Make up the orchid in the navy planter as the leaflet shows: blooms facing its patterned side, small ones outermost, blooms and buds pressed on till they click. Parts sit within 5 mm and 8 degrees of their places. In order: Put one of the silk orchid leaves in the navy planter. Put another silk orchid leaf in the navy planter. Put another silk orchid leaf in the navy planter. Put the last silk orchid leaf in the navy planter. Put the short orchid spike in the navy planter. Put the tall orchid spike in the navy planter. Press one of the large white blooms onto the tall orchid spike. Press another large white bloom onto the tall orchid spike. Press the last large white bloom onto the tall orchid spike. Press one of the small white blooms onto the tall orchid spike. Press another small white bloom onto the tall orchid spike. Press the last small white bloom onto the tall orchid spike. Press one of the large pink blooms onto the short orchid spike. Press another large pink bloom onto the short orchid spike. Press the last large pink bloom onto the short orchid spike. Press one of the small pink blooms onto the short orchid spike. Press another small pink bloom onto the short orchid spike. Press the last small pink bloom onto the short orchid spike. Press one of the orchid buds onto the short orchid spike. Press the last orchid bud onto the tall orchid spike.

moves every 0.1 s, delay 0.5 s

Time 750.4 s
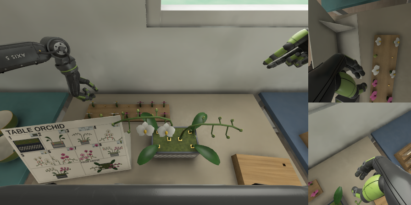C554 R591562332445583498575550544025t515527624i523567625m506567625r490540566l479539560e629537257 L428613344553580528548444568016t515469625i524438625m507437625r490460566l479461559e382539283 E500554

L517529484500493499500e503523503
L512519490e503518503
L506508496500499500500
hold
hold
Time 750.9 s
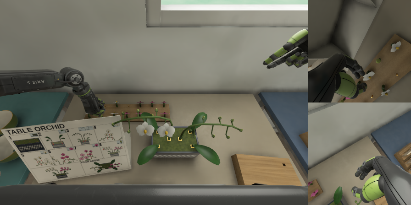C554 R591562332445583498575550544025t515527624i523567625m506567625r490540566l479539560e629537257 L432637339529581551506445583016t515469625i524438625m507437625r490460566l479461559e383546285 E500554

hold
L500504503499500500500
L502508507
L503511509499499500500
L503512509
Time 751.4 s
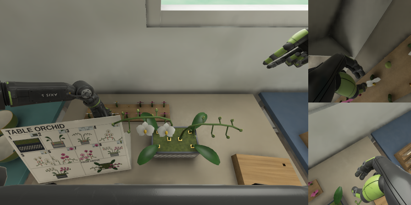C554 R591562332445583498575550544025t515527624i523567625m506567625r490540566l479539560e629537257 L438647335526581553500445584016t515469625i524438625m507437625r490460566l479461559e384553287 E500554

L503511507
L503509505
L501504503
hold
hold
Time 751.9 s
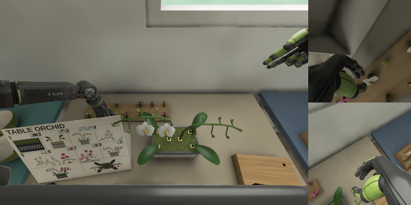C554 R591562332445583498575550544025t515527624i523567625m506567625r490540566l479539560e629537257 L439651338525582552499447585016t515469625i524438625m507437625r490460566l479461559e387555289 E500554

Lt500494500i500505500m500505500
hold
Li500505500m500505500
Lt500495500i500505500m500505500
Lt500495500i500505500m500505500
Lt500495500i500506500m500505500
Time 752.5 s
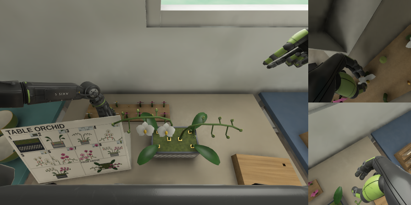C554 R591562332445583498574550544025t515527624i523567625m506567625r490540566l479539560e629537257 L440654340525582552499447585016t515469625i524438625m507437625r490460566l479461559e390558292 E500554

Lt500499499i500502499m499501499
Lt500496498i499503498m499502498r500500498l500500499
Lr500500497l500500498
L500494500m500502499l500500497
L500488499r500500497
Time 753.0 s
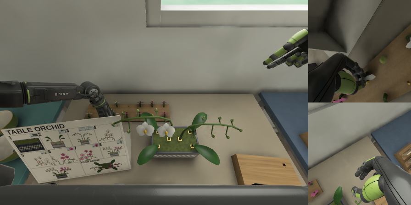C554 R591562332445583498574550544025t515527624i523567625m506567625r490540566l479539560e629537257 L440654340525582552499447585001t515461625i524445626m507445626r490460566l479461559e390558292 E500554

L500486499l501499498
L499487499r500499498
hold
L499497499
hold
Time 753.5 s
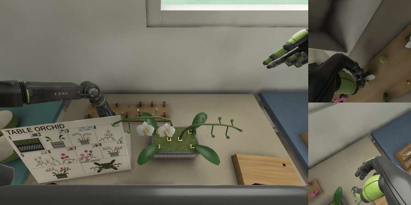C554 R591562332445583498574550544025t515527624i523567625m506567625r490540566l479539560e629537257 L440653340525582552499447585000t515461624i524446625m506445625r490460564l478461557e389557292 E500554

L500499499
hold
hold
L500499499
hold
hold
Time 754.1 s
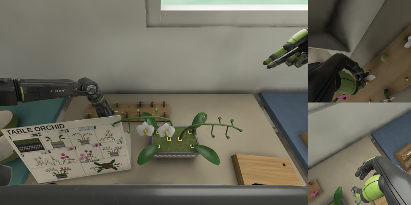C554 R591562332445583498574550544025t515527624i523567625m506567625r490540566l479539560e629537257 L440648340525582552499447585000t515461624i524446625m506445625r490459561l479460555e388555291 E500554

L502490499
L503480498500502500500
L505467496500510500500
Re500501501 L507458495500520500500e497479497
L507457495500528499500e499480499
L507462496500532500500e501483500
L508465496500533500500e503486502
L509466495500534500500e505486503
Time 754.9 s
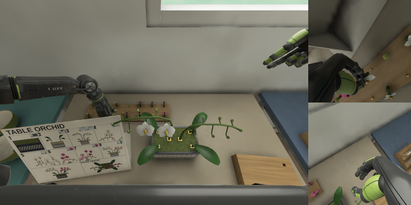C554 R591562332445583498574550544025t515527624i523567625m506567625r490540566l479539560e629537257 L441643340526582551502447585000t515461624i524446625m506445625r490459561l479460555e388553290 E500554

L510464496501534499500
L511467495500534500500
L513466495500534500500
L514467494500534499500
L515468494500534499500
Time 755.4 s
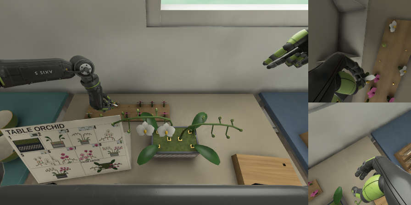C554 R591562332445583498575550544025t515527624i523567625m506567625r490540566l479539560e629537257 L446624337547582533540447574000t515461624i524446625m506445625r490459561l479460555e387544289 E500554

L516468493500533500500
L518469492500533500500
L519470491500534499500e516484509
L521471491500534499500e518483509
L522471490500534499500
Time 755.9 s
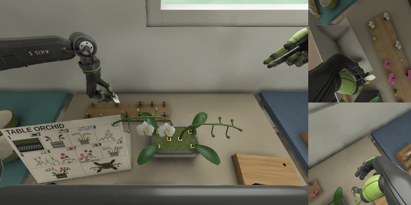C554 R591561332445583498574550544025t515527624i523567625m506567625r490540566l479539560e629537257 L454604333559581495578445531000t515461624i524446625m506445625r490459561l479460555e391536292 E500554

L523473489500534499500
L524474488500533499500
L526476486500533500500
L528478485500534500500
L529480485500534499500e527487508
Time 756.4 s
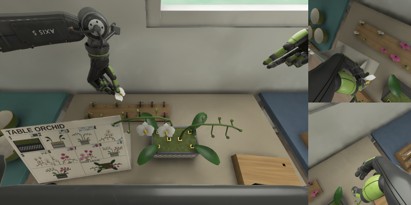C554 R591562332445583498575550544025t515527624i523567625m506567625r490540566l479539560e629537257 L464588328545581462581445479000t515461624i524446625m506445625r490459561l479460555e399528296 E500554

L530482484499534499500
L531485482499534499500
L533488481500532499500e532483503
L537491478500527500500e537481501
L539495476500521500500e539489503
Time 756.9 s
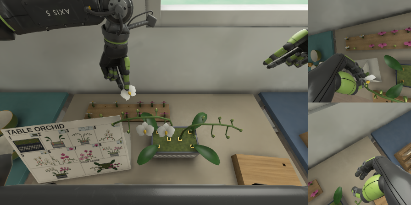C554 R591562332445583498574550544025t515527624i523567625m506567625r490540566l479539560e629537257 L477576320514581442553445436000t515461624i524446625m506445625r490459561l479460555e411522301 E500554

L530504481500512499500e529499505
L517509489500504499500
L505507495
hold
hold
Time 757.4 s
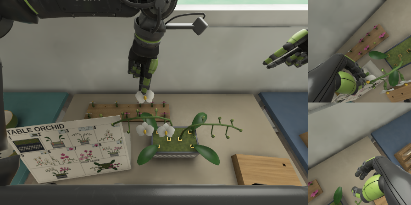C554 R591562332445583498574550544025t515527624i523567625m506567625r490540566l479539560e629537257 L494569310480580443510444418000t515461624i524446625m506445625r490459561l479460555e428514304 E500554

hold
hold
hold
L500503499500499499500
L500506499500498499500
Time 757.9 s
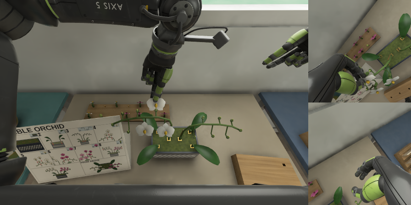C554 R590562332445583498575550544025t515527624i523567625m506567625r490540566l479539560e629537257 L501572306477580445504444417000t515461624i524446625m506445625r490459561l479460555e436514305 E500554

L499506498
L498504498
L498504498
L497505499
L498506499
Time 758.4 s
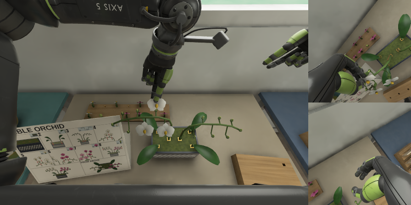C554 R590562332445583498574550544025t515527624i523567625m506567625r490540566l479539560e629537257 L501573306478580444504444417000t515461624i524446625m506445625r490459561l479460555e436514306 E500554

L499506499
L499504499
hold
hold
hold
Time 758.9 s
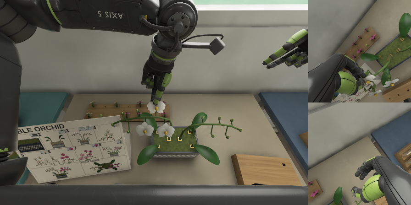C554 R590562332445583498574550544025t515527624i523567625m506567625r490540566l479539560e629537257 L501576306479580444505444417000t515461624i524446625m506445625r490459561l479460555e435516306 E500554

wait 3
L498499498
hold
hold
L499499499
Lt501493498i499503499m500503499
L499501499t502486495i498506498m499506497r500500499l500500499
L499503499t503478491i498510496m499510495r500499498l500500498
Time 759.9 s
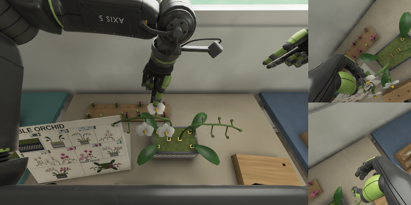C554 R590562332445583498574550544025t515527624i523567625m506567625r490540566l479539560e629537257 L501578306478580444505444417000t515461624i524446625m506445625r490459561l479460555e435517307 E500554

L499505499t503477490i498511496m499510495r500500497
L499507499l500499498
L499509498r500499497l500499498
L499511498
L499512497l500499498
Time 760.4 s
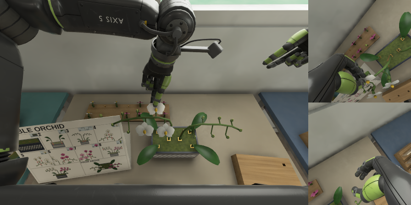C554 R590562332445583498574550544025t515527624i523567625m506567625r490540566l479539560e629537257 L501578306479580444505444417000t515460624i523447625m506446625r490459561l479460555e435517307 E500554

L499512497
L498513497r499499499
L498511497
L498507497
L498503496
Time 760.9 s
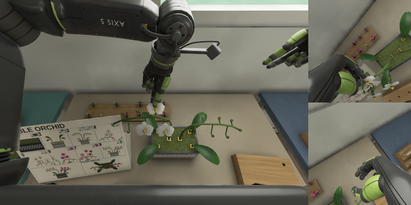C554 R590562332445583498574550544025t515527624i523567625m506567625r490540566l479539560e629537257 L501579307479581445505444417000t513463624i523450624m506449623r490458557l478459552e435518308 E500554

L498498497
L500494497500500500500
L502493499500500501500i497509496m499508496
L503492500499500502500t503477491i497511495m499510495
hold
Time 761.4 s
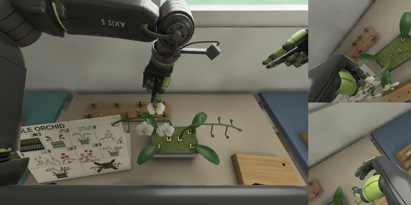C554 R590562332445583498574550544025t515527624i523567625m506567625r490540566l479539560e629537258 L501580307479580444505444417000t513464625i523451624m506451623r490457556l478458551e435518308 E500554

L500497499
hold
hold
L499501499
L499504499m500511494
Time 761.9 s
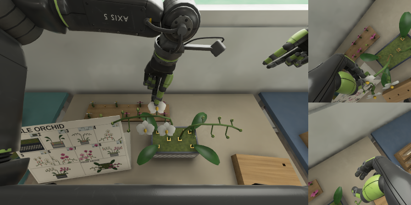C554 R590562332445583498574550544025t515527624i523567625m506567625r490540566l479539560e629537257 L502577306477579443506443418000t514461624i523449625m505448624r490457556l478458551e437517307 E500554

L499506499
L499505499t502483493i498508496m501508495
Lt501494498i499503499m501503499
Lt500501500i500498500m500498500
Lt500502500i500496501m500496501
Lt500504500i500494500m499494500
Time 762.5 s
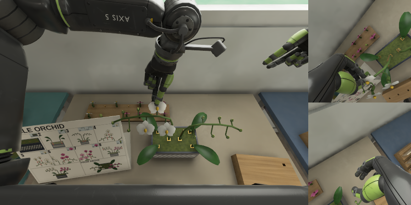C554 R590562332445583498574550544025t515527624i523567625m506567625r490540566l479539560e629537257 L502578306477579443506443418000t513461624i523449625m505448624r490457556l478458551e438517307 E500554

Lt502506500i500491501m500491501r500502503l500502503
Lt502505500m501493501r501503504l500501503
Lr500501505l501502506
Lt501500500i500498500r500500503l501501503
Lr500500502l501502504
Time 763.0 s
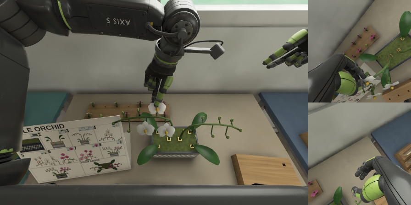C554 R590562332445583498574550544025t515527624i523567625m506567625r490540566l479539560e629537257 L502579307477579443506443418002t513464625i523447625m505447624r490457556l478458551e438518307 E500554

L499498500r500500502l501501503
L500493503r500500502
L501488508r500500502l500500502
L497484514r500500502
L489483520501497500500r500500502e494493496
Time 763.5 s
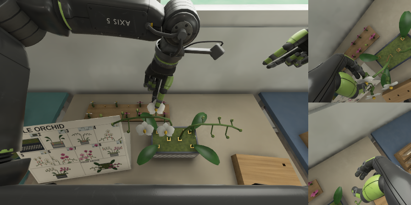C554 R590562332445583498574550544025t515527624i523567625m506567625r490540566l479539560e629537257 L502579306477579443506443418016t515469625i523439626m506438625r490459561l478460556e438518307 E500554

L476494524501488500500e482498497
L465506524500478500500e472505498
L462515521500471500500e469509498
L466517517501468500500e472509497
L470518514501467500500e475509497
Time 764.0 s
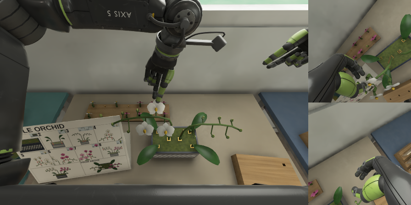C554 R590562332445583498574550544025t515527624i523567625m506567625r490540566l479539560e629537257 L502575310477579443506443418016t515469625i523438625m506438625r490459564l479461559e438517307 E500554

L472519513500467500500
L472520513500467500500
L472521513501467501500
L472521512501467501500
L473522511500467500500
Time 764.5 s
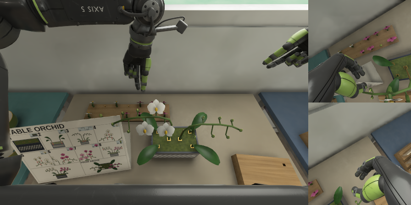C554 R590562332445583498574550544025t515527624i523567625m506567625r490540566l479539560e629537257 L488578322502580439538443427016t515469625i523438625m506438625r490459565l479461559e424519305 E500554

L474523510500467500500e482510494
L475524510500467500500e483508493
L476524510501467501500e484511494
L477524509501467501500e484513494
L477524508500467500500e486511494
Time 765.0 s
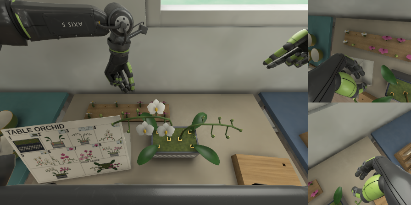C554 R591562332445583498574550544025t515527624i523567625m506567625r490540566l479539560e629537257 L474589330536580452574444463016t515469625i523438625m506438625r490459565l479461559e411525303 E500554

L478525509500467500500e487512494
L479526509500467501500
L479526508500467501500
L480526508501467500500
L481527507500467500500
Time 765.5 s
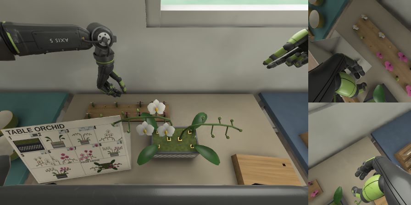C554 R591562332445583498574550544025t515527624i523567625m506567625r490540566l479539560e629537257 L463603337557580482582444512016t515469625i523438625m506438625r490459565l479461559e401531299 E500554

L482527507500467500500
L483527508500466501500
L484529508500466501500e500509501
L485531509500468500500e501512502
L485535511500473500500e503519504
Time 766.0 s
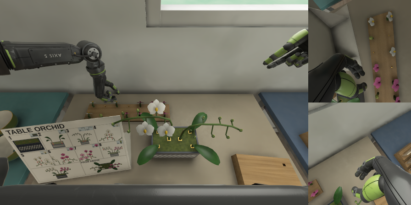C554 R591562332445583498574550544025t515527624i523567625m506567625r490540566l479539560e629537257 L452617344557580518560445558016t515469625i523438625m506438625r490459565l479461559e395538296 E500554

L484538512500480500500e507521506
L489532510500489500500e508519506
L495522507e509515507
L499510504501500500500e505507503
hold
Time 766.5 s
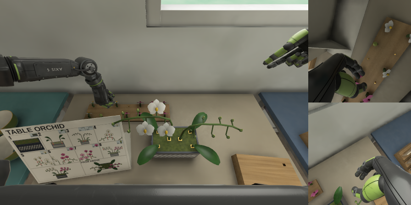C554 R591562332445583498574550544025t515527624i523567625m506567625r490540566l479539560e629537257 L442633350535581547516445582016t515469625i523438625m506438625r490459565l479461559e393544295 E500554

hold
hold
L501503502499501500500
L504508506
L506512507
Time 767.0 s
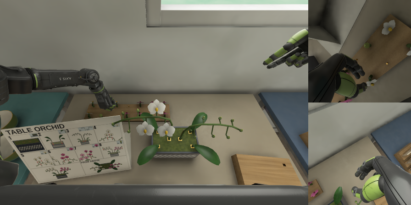C554 R591562332445583498575550544025t515527624i523567625m506567625r490540566l479539560e629537256 L437648355526581553500445584016t515469625i523438625m506438625r490459565l479461559e396553298 E500554

L505512508500500500500
L504511507
L502508505
L501504502500500500500
hold
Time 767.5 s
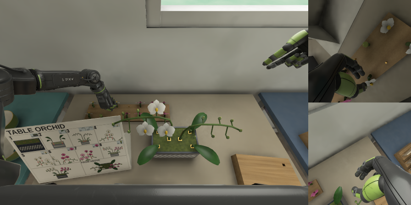C554 R591562332445583498575550544025t515527624i523567625m506567625r490540566l479539560e629537257 L438650357526581552501446584016t515469625i523438625m506438625r490459565l479461559e398555299 E500554

hold
Lt500494500i500505500m500505500
hold
Lt500494500i500505500m500505500
Lt500494500i500506500m500505500
